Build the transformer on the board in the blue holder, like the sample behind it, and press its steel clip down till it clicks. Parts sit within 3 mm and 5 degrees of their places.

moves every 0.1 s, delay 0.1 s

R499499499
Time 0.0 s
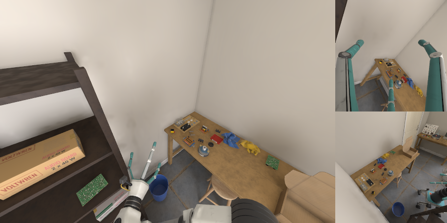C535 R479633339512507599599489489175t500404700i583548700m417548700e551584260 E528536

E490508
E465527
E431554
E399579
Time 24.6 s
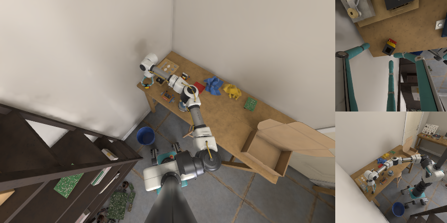C568 R456722405471596496514500401059t500422700i513507700m487508700e540655340 E486569

R499521497
R500518498
R499514498
R500509498
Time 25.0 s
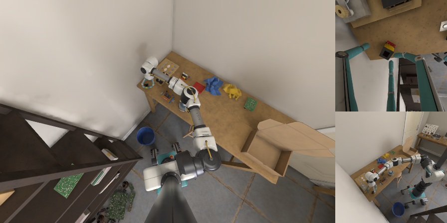C568 R456728405471596496514500401059t500422700i513507700m487508700e540658340 E486569

R500504498
hold
hold
hold
hold
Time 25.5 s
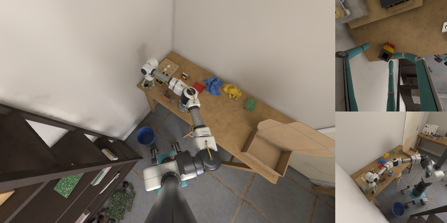C568 R456730405471596496514500401059t500422700i513507700m487508700e540660340 E486569

hold
R499499498
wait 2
R500499498t500520502i492496500m508495500
Rt500524502
Rt500524502
Rt500523499
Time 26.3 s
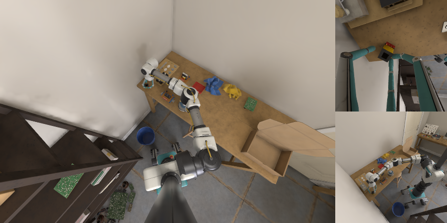C568 R456730405471596496514500401033t500446702i506504700m494503700e540660340 E486569

Rt500523498
Rt500521498
Rt500520497
Rt500522496i500495499m502495498
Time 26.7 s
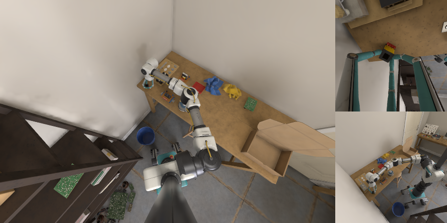C568 R456730405471596496514500401024t500464701i506508700m494508701e540660340 E486569

Rt500523495i499490498m502490497
Rt500522495i499484497m503484496
Rt500522495i497481495m504480494
Ri495479494m506479493
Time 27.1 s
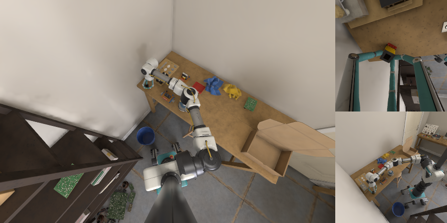C568 R456730405471596496514500401024t500466700i506508700m494508700e540660340 E486569

hold
hold
R502487497499503499500
R506475495499509498500e508486503
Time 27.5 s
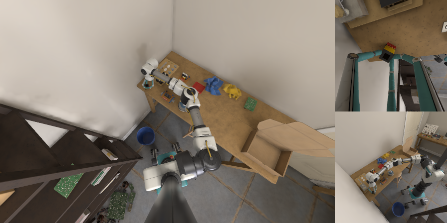C568 R456730405471596496514500401022t500463701i506506699m494506699e540660340 E486569

R519467490497524494500e524481505
R531467484495540491500e537479505
R540473481493555489500e542482503
R541479481494563489500e537484502
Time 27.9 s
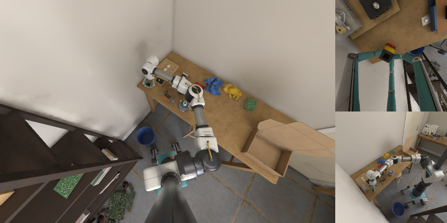C568 R464720401478598500478495403022t500463701i506505699m494506699e551653341 E486569

R539484481496567490500e533487500
R536488481498568491500e527489499
R535490482501569492500e524490498
R535491482503569493500e521491498
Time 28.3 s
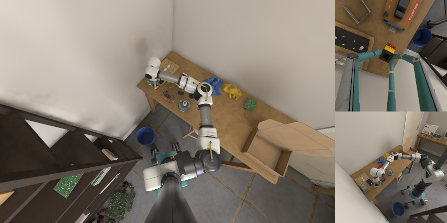C568 R477716396492599509417498444022t500463701i506505699m494506699e562649341 E486569

R536493482505569495500e521493498
R538493482508568496500e522495497
R541493480510566498500e526496496
R543493480511561499500
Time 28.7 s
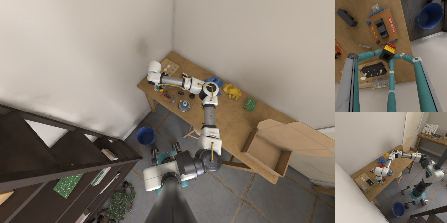C568 R489714392505599516400504507022t500463701i506505699m494506699e567647340 E486569

R541494481510550500500
R536495484508536500500
R524496489505522500500
hold
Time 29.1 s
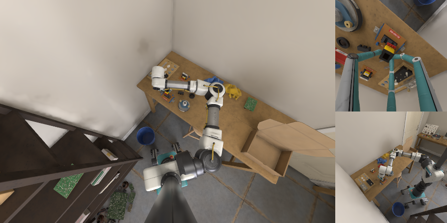C568 R503712386516596522419500559022t500463701i506505699m494506699e578646338 E486569

hold
R500499498500501499500
R499499498
hold
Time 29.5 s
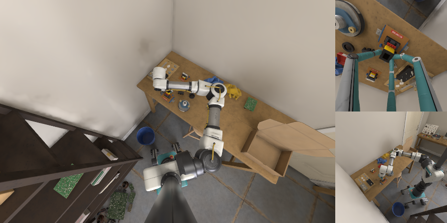C568 R505712386517596521421500562022t500463701i506505699m494506699e578646338 E486569

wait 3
R499498499
hold
hold
R498501499497500503500
R498504499493500505500
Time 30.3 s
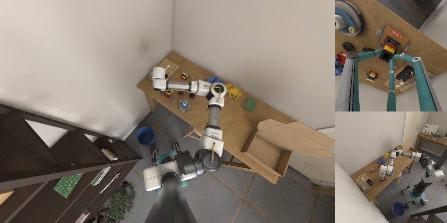C568 R504712386517596521421500562022t500463701i506505699m494506699e578646338 E486569

R498507500490501508500
R499508500489501508500
R499508500492501507500
R499507500495500504500
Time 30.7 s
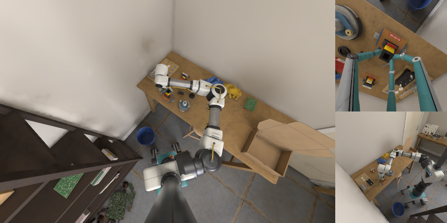C568 R503715385509599510422500562022t500463701i506505699m494506699e580649338 E486569

R499505499497500502500
R499504499
R498502497
R497501495501500500500
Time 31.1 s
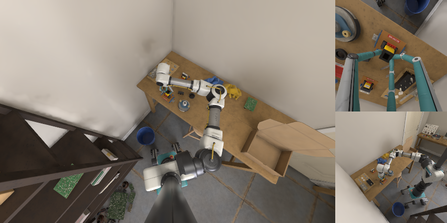C568 R503717385507600507422501562022t500463701i506505699m494505699e580650338 E486569

R495500494505500497500
R495500493508500494500
R494501493510500492500e491496502
R495502494510500492500e491496502
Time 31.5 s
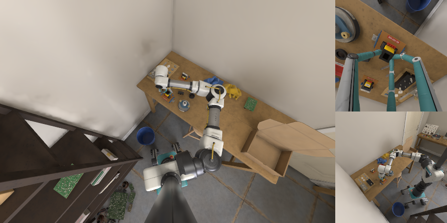C568 R502718384511598514422500562022t500463701i506505699m494505699e578650338 E486569

R497501495
R499500497504500497500
hold
hold
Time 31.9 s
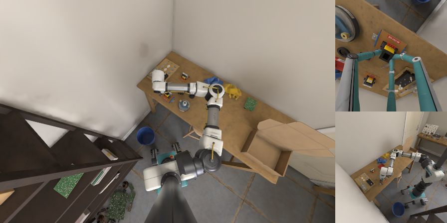C568 R502719384516597520422500562022t500463701i506505699m494505699e577649339 E486569

hold
R499501499501500499500
R499504499
R499507498
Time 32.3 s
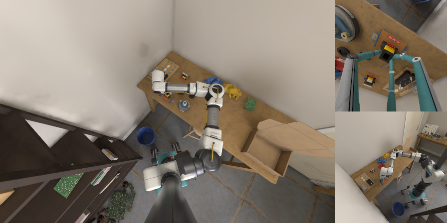C568 R502719384517596521422500562022t500463701i506505699m494505699e577649339 E486569

R499508498501500499500
R499507498
R499505498
R499502499
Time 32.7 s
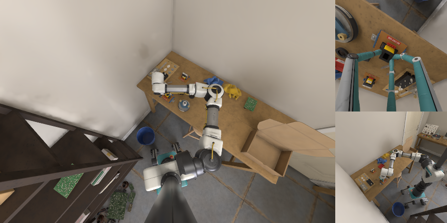C568 R502722384517596521422500562022t500463701i506505699m494505699e576651339 E486569

hold
hold
hold
Rt500486500i511506500m489506500
Rt500477501i508505498m491505498
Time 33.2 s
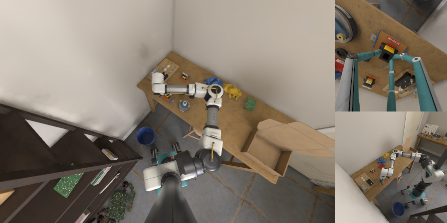C568 R502722384517596521422500562024t500461701i507505699m494505698e576651339 E486569

Rt500477501i508505498m492505498
R500499499t500476499i509506500m490506500
Rt500477498i506503502m494503502
Rt500484498i504501502m496501502
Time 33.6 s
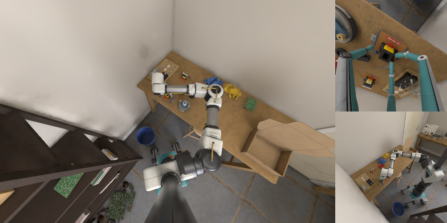C568 R502722384517596521422500562066t500427701i519513698m481513698e576651339 E486569

Rt500494499m500498502
hold
Ri499499500
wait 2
R498488499
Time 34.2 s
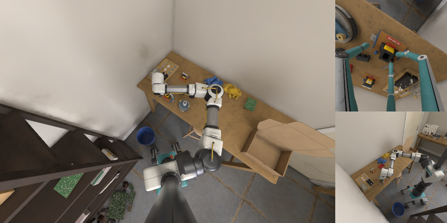C568 R502722384517596521422500562069t500421700i519511699m481511700e576651339 E486569

R500478500500499500500
R513468505499495501500
R531467509498490501500
R552477515498483501500e551491484
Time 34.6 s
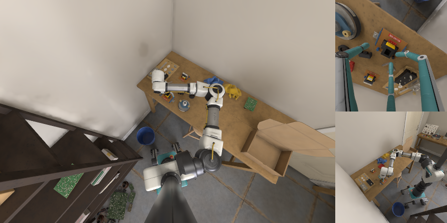C568 R506715385516596521419500559069t500421700i519511699m481511700e580648338 E486569

R565490518497477502500e561497478
R565510517497475502500e561506475
R557522515498478501500
R539529510499483501500
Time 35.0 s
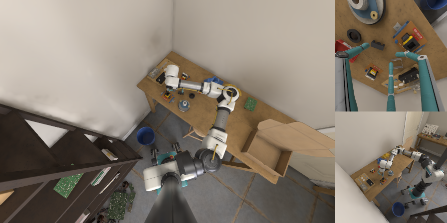C568 R525715391508597521407500537069t500421700i519511699m481511700e598648331 E486569

R523528506500489500500
R510520502
hold
hold
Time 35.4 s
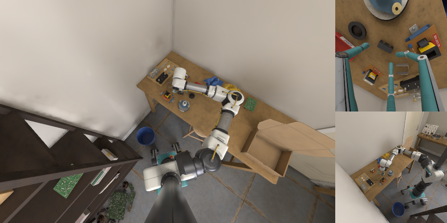C568 R530723393506597522404500528069t500421700i519511699m481511700e603651328 E486569

R499499499500500500500
hold
hold
Ri495496500m506497500
hold
